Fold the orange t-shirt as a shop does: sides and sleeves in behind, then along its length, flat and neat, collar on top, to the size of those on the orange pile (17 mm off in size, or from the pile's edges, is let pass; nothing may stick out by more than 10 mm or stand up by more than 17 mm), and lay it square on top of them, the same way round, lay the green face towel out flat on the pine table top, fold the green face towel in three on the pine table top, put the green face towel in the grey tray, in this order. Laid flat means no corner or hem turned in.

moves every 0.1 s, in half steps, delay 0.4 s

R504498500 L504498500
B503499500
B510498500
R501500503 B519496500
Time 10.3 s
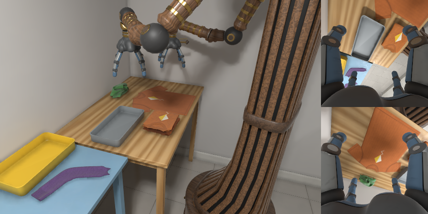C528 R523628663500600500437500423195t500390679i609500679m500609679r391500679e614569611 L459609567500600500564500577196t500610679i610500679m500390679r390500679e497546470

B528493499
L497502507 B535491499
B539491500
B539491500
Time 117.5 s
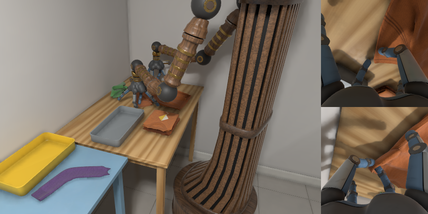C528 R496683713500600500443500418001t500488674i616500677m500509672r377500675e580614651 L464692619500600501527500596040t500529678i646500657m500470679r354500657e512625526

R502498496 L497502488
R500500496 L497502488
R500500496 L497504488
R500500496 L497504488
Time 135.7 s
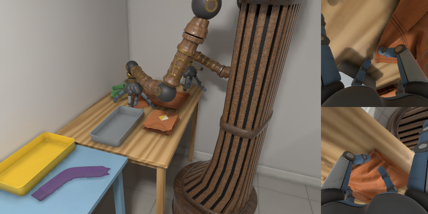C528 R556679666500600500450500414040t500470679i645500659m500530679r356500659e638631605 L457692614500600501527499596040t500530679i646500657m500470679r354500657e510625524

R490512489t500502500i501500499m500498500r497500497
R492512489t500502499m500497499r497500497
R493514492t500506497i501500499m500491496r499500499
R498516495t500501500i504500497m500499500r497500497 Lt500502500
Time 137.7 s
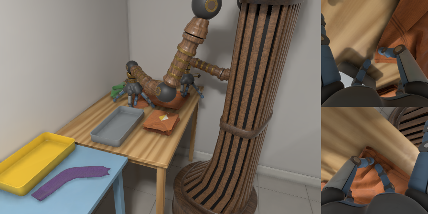C528 R552691661500600500450500414010t500485679i646500657m500514678r354500658e638631605 L457692614500600501527499596039t500529679i646500657m500470679r354500657e510625524

R507502508t500499500
R509500509
R511502510 Lt500502500
R511502510m500501501
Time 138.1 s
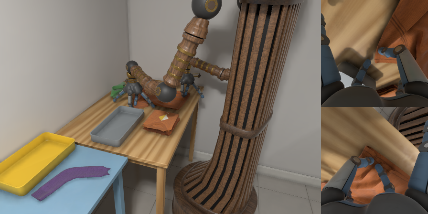C528 R552691662500600500450500413011t500485679i646500657m500515679r354500658e638631605 L457692614500600501527499596039t500529679i646500657m500470679r354500657e510625524

R513502511t500502499i499500501m500496498r501500501
R513502511t500505497i495500504m500491495r506500505
R513502511t500506497i492500506m500490495r508500506
R514500511i492500506r508500506
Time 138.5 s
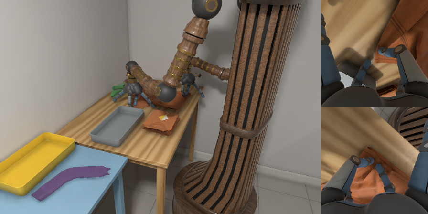C528 R554691664500600500450500413014t500484679i646500657m500517679r354500658e639631605 L457692614500600501527499596040t500530679i646500657m500470679r354500657e510625524

R514498511t500503499i492500506m500495498r508500506 Lt500502501
R513498511i492500505m500498499r508500506
R513500511t500501500i492500505m500499500r508500505
R515500510t500499501i493500505m500501501r508500505
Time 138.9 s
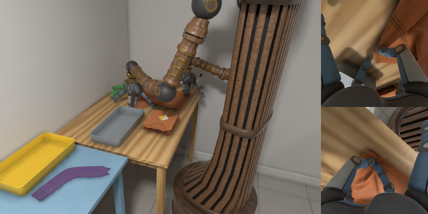C528 R556692667500600500450500414001t500489676i640500662m500509675r361500663e639631604 L457692614500600501527499596040t500530678i646500657m500470679r354500657e510625524

R515498510t500498501i497500503m500503502r508500505
R514498511t500498501i498500502r502500501
R513500511t500498501i502500499m500503502r496500498
R514500509i505500497m500503501r491500495
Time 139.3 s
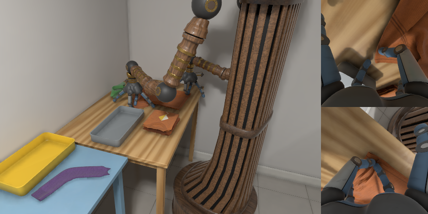C528 R559692669500600500450500414000t500490676i631500668m500508675r370500669e640631604 L457692614500600501527499596040t500530678i646500657m500470679r354500657e510625524

R514500507t500498501i508500495m500502501r491500494 Lt500501502
R514500507i508500495m500502501r493500495
R513500506i506500495r494500495
R513500506i504500496r495500496 Lt500502501
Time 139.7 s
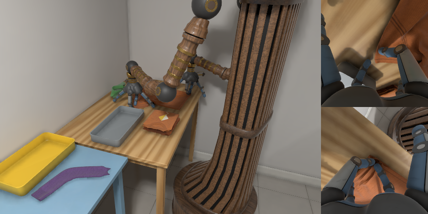C528 R562692672500600500450500414003t500488677i629500670m500511677r371500670e640631604 L457692614500600501527500596040t500530678i646500657m500470679r354500657e510625524

R513500506i504500496r496500497
R511500505t500498501i507500494r497500498
R509500504r497500498
R509500504i507500494
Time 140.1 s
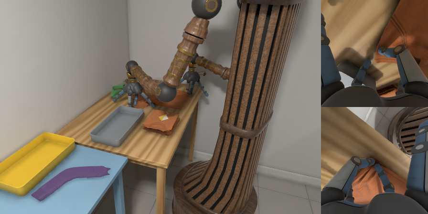C528 R565692673500600500450500414006t500488677i638500665m499513678r362500664e641631603 L457692614500600501527499596039t500529679i646500657m500470679r354500657e510624524

hold
R504500500 Lt500502500
hold
Rr500500499
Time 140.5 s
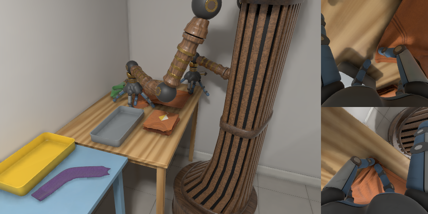C528 R566692674500600500450500413006t500487677i638500664m499513678r358500661e641631603 L457692614500600501527499596039t500529679i646500657m500470679r354500657e510625524

Ri504500496 Lt500502501
Rr499500499
Le510504511
Le520508518
Le520508518
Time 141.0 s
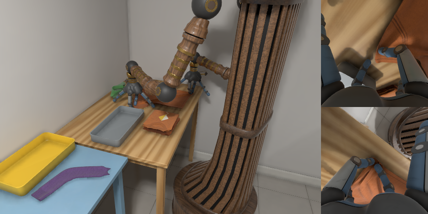C528 R567692675500600500450500414007t500487678i640500663m499513678r357500661e642631603 L457692614500600501527499596040t500530679i646500657m500470679r354500657e510625524

Le518506518
Le518504518
L501500498t500498500m500503500e515502516
L503494499t500492500m500509500e506502510
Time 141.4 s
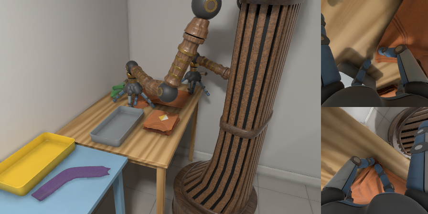C528 R567692675500600500450500414007t500487678i639500664m499513678r356500659e642631603 L457692614500600501527499596040t500530679i646500657m500470679r354500657e513626525

L503488499t500488500m500512500
L501482498t500488500m500511500
L503478499t500496498i499500501m500506497r501500501
L503474499t500498500i500500501m500503500r500500501
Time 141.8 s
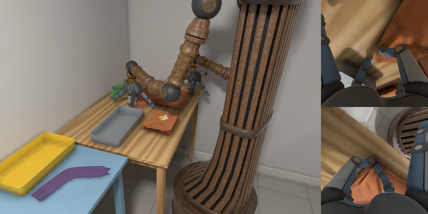C528 R567692675500600500450500414007t500487678i639500664m499513678r357500660e642631603 L457692614500600501527499596040t500530679i646500657m500471679r354500657e518627529

L502474501t500498499m500504498
Rm501501501 L504476502t500493497i495500504m500509496r504500504
L504476500t500500499i499500500m500501500r501500500
L506478501t500498499i498500501m500504498r501500500
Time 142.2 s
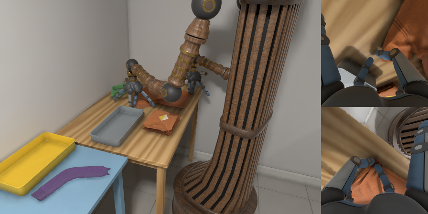C528 R567692675500600500450500414007t500487678i639500664m499513678r357500660e642631603 L457688614500600500527500596015t500517679i646500657m500483679r354500657e518627529

L511478501t500502503i504500497m500496503r497500497
L521480501500502500500t500499500i501500500m500502499r499500500
L534482503500504500500t500494497i495500504m500508496r504500504
L551482505t500501501i499500500m500497502r499500500
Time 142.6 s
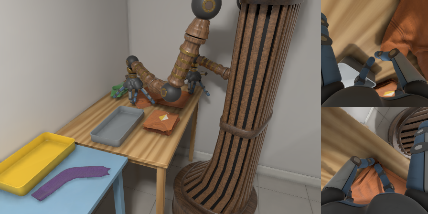C528 R567692675500600500450500414007t500487678i639500664m499513678r357500660e642631603 L458683614500600500527500596005t500513676i642500660m500489676r357500660e517627529

L566482505498504499500i502500498
L580482505498504499500
L589484505500504500500m500497501
L593488505498504499500
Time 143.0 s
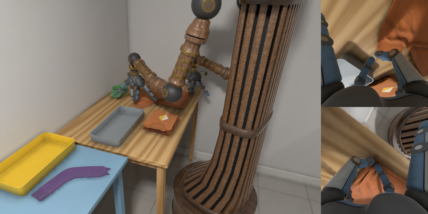C528 R567692675500600500450500414007t500487678i639500664m499513678r357500660e642631603 L462679615500600500529500596003t500513677i644500659m500490676r356500659e520628529

L595492506498504499500
L592494502
L589498500500502500500
L591502500
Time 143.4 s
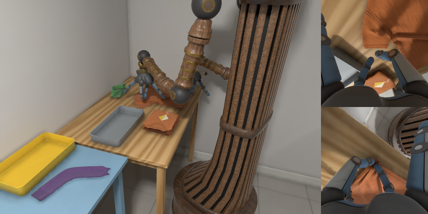C528 R567692675500600500450500414007t500487678i639500664m499513678r357500660e642631603 L479675616500600500532500595011t500515679i646500657m500485679r355500659e532630530

L598506499e588496498
L602510496e595492497
L602512496e591490491
L595514497e566490483
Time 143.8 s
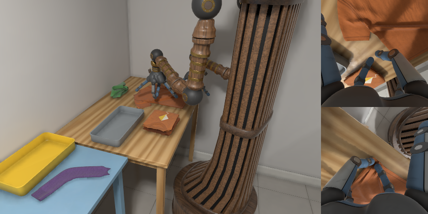C528 R567692675500600500450500414007t500487678i639500664m499513678r357500660e642631603 L499673617500600500534500594012t500515679i646500657m500484679r355500659e548632530

L582516495e531496473
L567518495e504500469
L555518496e501500476
L538516496e502498486
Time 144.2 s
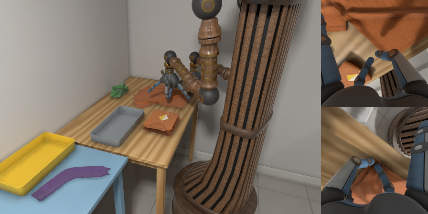C528 R567692675500600500450500414007t500487678i639500664m499513678r357500660e641631603 L518675617500600500534500594012t500515679i646500657m500484679r355500659e570630528

L521516497e499500493
L509518500
L506520501
L505520498
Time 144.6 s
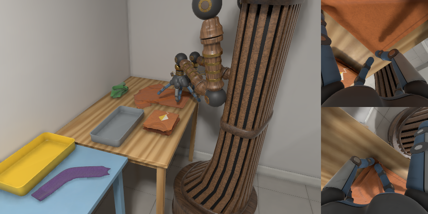C528 R567692675500600500450500414007t500487678i639500664m499513678r357500660e641631603 L537679617499600500534500594012t500515679i646500657m500484679r355500659e575630522

L504520497
L503518499
L503518499e490502497
L501518498500500500500
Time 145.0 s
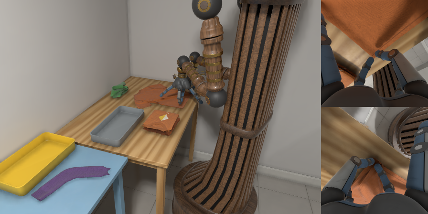C528 R567692675500600500450500414007t500487678i639500664m500513678r357500660e641631603 L540684617500600500534500594012t500515679i646500657m500484679r355500659e575630520

L501516498
L501514498
L501514498
hold
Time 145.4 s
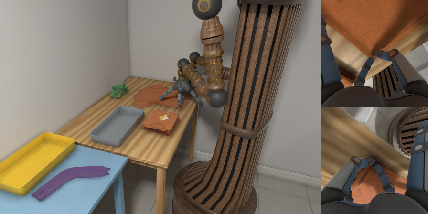C528 R567692675500600500450500414007t500487678i639500664m499513678r357500660e641631603 L541688617500600500534500594012t500515679i646500657m500484679r355500659e575630520

hold
L501504494
L502504492t500502501
L503504488m500499501
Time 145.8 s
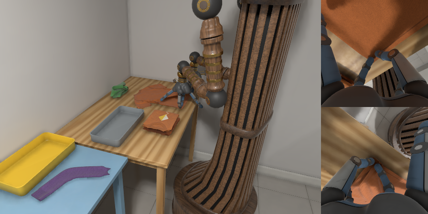C528 R567692675500600500450500414007t500487678i639500664m500513678r357500660e641631603 L541692617500600499534501594011t500515679i646500657m500484679r355500659e575630519

L506504487e498500490
L507504486e493500488
L508504484e497500488
L506504483m499498501
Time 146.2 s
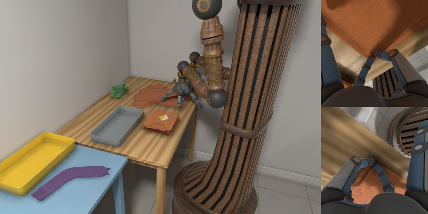C528 R567692675500600500450500414007t500487678i639500664m499513678r357500660e641631603 L541692617500600500534500594010t500515679i646500657m500485678r355500659e576629519

L506504483t500502501
L508504484m499497502
L508504484e499498488
L506504483e494500486
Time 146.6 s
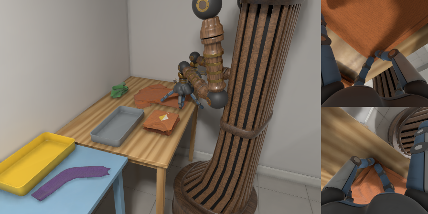C528 R567692675500600500450500414007t500487678i639500664m500513678r357500660e641631603 L542692614500600500534500594010t500515679i646500657m500486678r355500659e576629516

L506504483m500497501e497500488
L505504485t500501500
L507506486m500496501
L506506487
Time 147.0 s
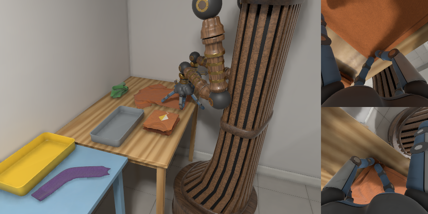C528 R567692675500600500450500414007t500487678i639500664m499513678r357500660e641631603 L543692612500600500534500594011t500516679i646500657m500485679r355500659e577629514

L505504489
Lm499497502
Lm499499501
Lt500496498i497500502m500505497r501500500
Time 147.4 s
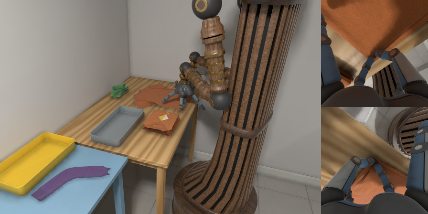C528 R567692675500600500450500414007t500487678i639500664m500513678r357500660e641631603 L544692609500600500534500594012t500517679i646500657m500485678r355500659e578628511

Lt500493497i493500506m500510495r505500504
R501498498i505500496 Lt500494497m500508496r505500505
R501494498t500494501m500506501r499500499 L500496496t500502499i497500502m500498499r499500499
R501490498t500485502i505500496m500515501r498500499 L500488496t500514502i503500498m500483503r495500496
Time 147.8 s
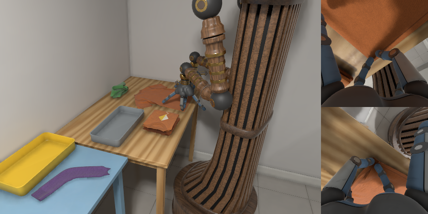C528 R567692675500600500450500414007t500487678i639500664m500513678r357500660e641631603 L544692609500600500534500594014t500517679i646500657m500484679r355500659e579628510

R501484498t500481501i504500496m500519500r498500498 L502482496t500521503i506500495m500475504r493500494
R501482498t500485500i503500497m500516500 L501480498t500517502m500479503r495500495
R501482498i503500497r499500499 L501478498r497500497
R498480499i505500496 L501476498i504500497
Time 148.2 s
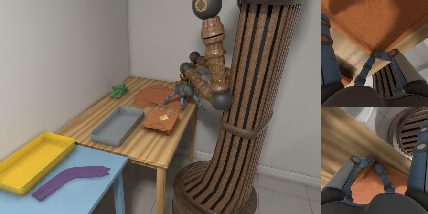C528 R567691675500600500450500414010t500485678i642500662m500515679r356500659e641631603 L544692608500600500534500594002t500513676i640500663m500491675r362500664e579628510

R499480497 L501476498
R501482498i503500497 L498474499i503500497
R501486498 L493472501500504500500
R501486498 L487470505500508500500
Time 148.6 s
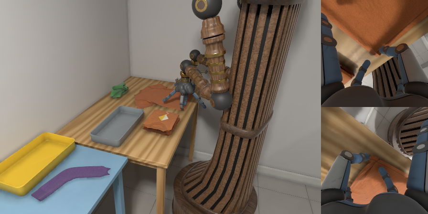C528 R567687675500600500450500414049t500465679i643500661m500534679r354500657e641631603 L545687608500600500534500594048t500534679i642500661m500466679r355500658e579628511

R501488498 L470468512498510499500
R500488500 L453468519498512499500
R500490500 L437470525500512500500
R500492500 L428472530500512500500
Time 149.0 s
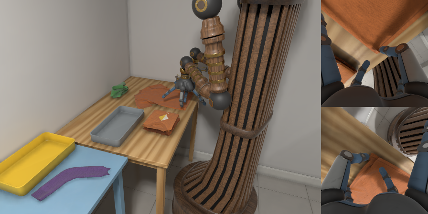C528 R567684675500600500450500414050t500465679i646500657m500535679r354500657e641631604 L543681609500600500536500593050t500534679i646500657m500465679r354500658e578629512

R501492498 L425476531500512500500
R501492498 L426484533500512500500
R501494498 L427492536500512500500
R503494499 L431496538502514501500
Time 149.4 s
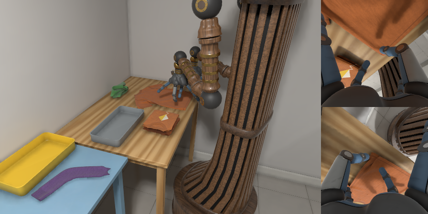C528 R567682675500600500450500414050t500465679i646500657m500535679r354500657e640631604 L534675613500600499543501590050t500534679i646500657m500465679r354500658e568631518

L434498544502514501500
R501496498 L436498549502514501500
R500496500 L437498552503514499500
R500496500 L438498555501512498500
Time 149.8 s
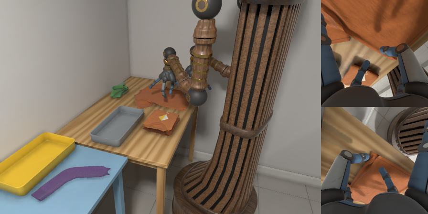C528 R567680675500600500450500414050t500465679i646500657m500535679r354500657e640631604 L515671622500600499553501585050t500534679i646500657m500465679r354500658e551632528

L443498555500512500500
R501498498 L446498552502510501500
L452498550504510502500
L454498545504510502500
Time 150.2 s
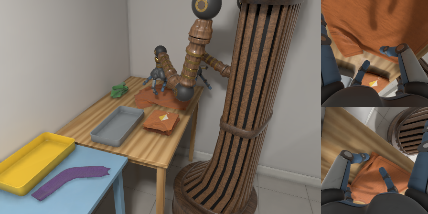C528 R567680676500600500450500414050t500465679i646500657m500535679r354500657e640631604 L501671633500600499562501579050t500534679i646500657m500465679r354500658e535630538

R503498499 L461498539503508499500
L469498532503506499500
R501498498 L481498517
hold
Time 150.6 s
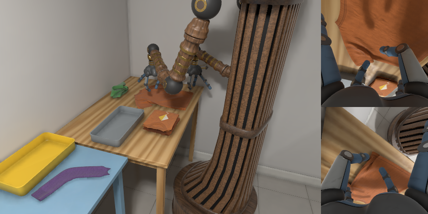C528 R567679676500600500450500414050t500465679i646500657m500535679r354500657e640631604 L490671644499600498567502574050t500534679i646500657m500465679r354500658e521625548

L502498496
hold
hold
hold
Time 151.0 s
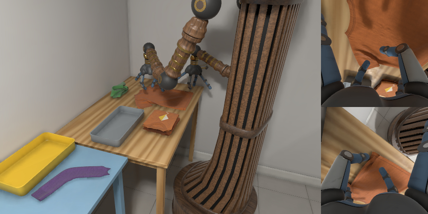C528 R567679676500600500450500414050t500465679i646500657m500535679r354500657e640631604 L483671651500600499571501570050t500534679i646500657m500465679r354500658e514621554

hold
R499500497 L499500497
hold
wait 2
R499498497
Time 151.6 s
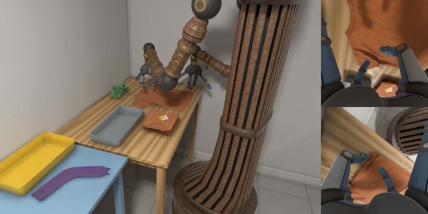C528 R567679676500600500450500414050t500465679i646500657m500535679r354500657e640631604 L483671651500600500571501571050t500534679i646500657m500465679r354500658e514621554

R499498493 B501498500
R499498488 B502496500
R497498488 B502494500
R494500484 B503492500
R494500480 B504490500
R493498477 B504488500
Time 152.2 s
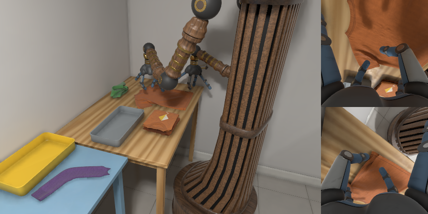C528 R567679675500600500450500414050t500465679i646500657m500535679r354500657e640631605 L483671652500600500571500571050t500534679i646500657m500465679r354500658e514621554

R491498473 B504487500
R492500472 B505486500
R492500472 B505486500
R490498471 B505486500
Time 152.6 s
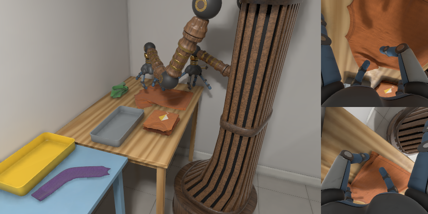C528 R567679676500600500450500414050t500465679i646500657m500535679r354500657e642631607 L484671655500600500571501571050t500534679i646500657m500465679r354500658e515621558

R491498469 B505486500
R491498469 B505486500
R492500472 B505487500
R492500474 B504488500
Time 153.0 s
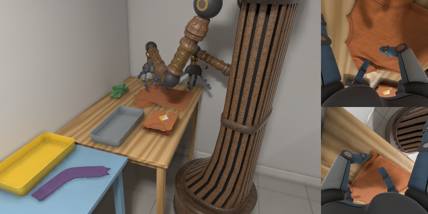C528 R567679676500600500450500414050t500465679i646500657m500535679r354500657e646631612 L487671662500600500571501571050t500534679i646500657m500465679r354500658e518621564

R493498477 B504489500
R494498480 B504490500
R495498482 B503492500
R495498487500498500500 B502494500
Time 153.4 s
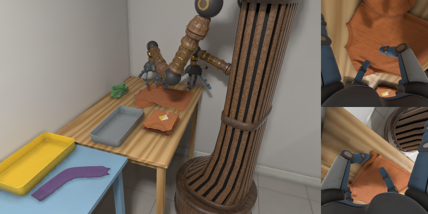C528 R567679676500600500450500414050t500465679i646500657m500535679r354500657e650630616 L489671668500600500571501571050t500534679i646500657m500465679r354500658e520621570

R498498490 B501496500
hold
hold
R499498497
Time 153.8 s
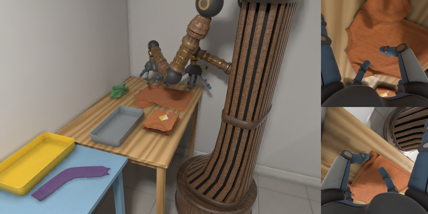C528 R567679676500600500450500413050t500465679i646500657m500535679r354500657e653630620 L490671672500600499571501571050t500534679i646500657m500465679r354500658e522621574

hold
hold
hold
Rt500502500m500498500 L505498509t500499500m500501500
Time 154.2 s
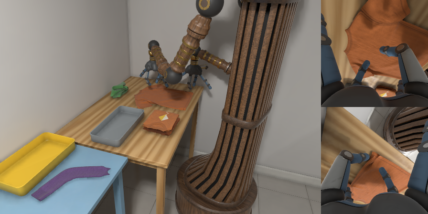C528 R567679676500600500450500413050t500465679i646500657m500535679r354500657e653630621 L491671672500600500571501571050t500534679i646500657m500465679r354500658e522621575

Rt500502499m500498499 L509498518t500497499i499500501m500503499r501500501
R499498497t500506498i497500503m500492497r503500503 L512500526500502500500t500494497i495500505m500508497r505500504
R499500497t500501500i500500501m500499500r500500501 L512500530t500498500i500500501m500501500r499500500
Rt500504499i497500502m500494498r503500502 L513498533502502501500t500502501i501500499
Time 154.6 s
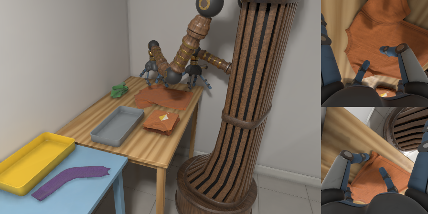C528 R567679676500600500450500413050t500465679i646500657m500535679r354500657e653630621 L490671672500600500571501571050t500534679i646500657m500465679r354500658e522621575

R499500497t500499501i501500499m500502502r499500499 L517500535502504501500m500497502
Rt500502499i501500499m500498499r499500499 L517502535i502500498
R499500497t500506498i500500499m500492497r500500499 L518502537501504498500
R499502497t500500501i503500497m500499500r497500497 L517502539
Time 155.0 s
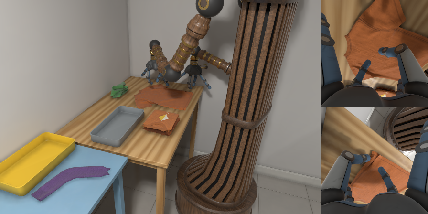C528 R567679676500600500450500413042t500469678i645500658m500530678r354500658e653630621 L493672679500600499571501570042t500530678i645500659m500469677r356500659e520619579

R499502497t500502500i501500499m500496499r499500499 L517504539502502501500
R499502497t500496502i508500493m500506503r495500496 L519504538502504501500
R499502497i505500496 L518504536i503500497
R500502496i505500496r495500496 L516504536503504499500
